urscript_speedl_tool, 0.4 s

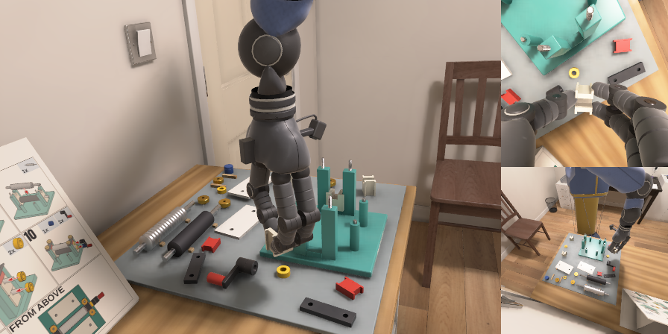R 15 321 517, -1 100 0, 48 1 -88, 18, tips 0 -21 176, 15 19 178, -15 19 178. Camera 429, -3 38 92, 100 8 0

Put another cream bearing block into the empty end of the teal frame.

speedl(in_tool([0.125, -0.041, -0.160, 0.00, 0.00, 1.24]), a=5)
rq_move(250)
set_thumb([0.000, 0.000, 0.000])
set_index([0.000, 0.000, 0.000])
set_middle([0.000, 0.000, 0.000])
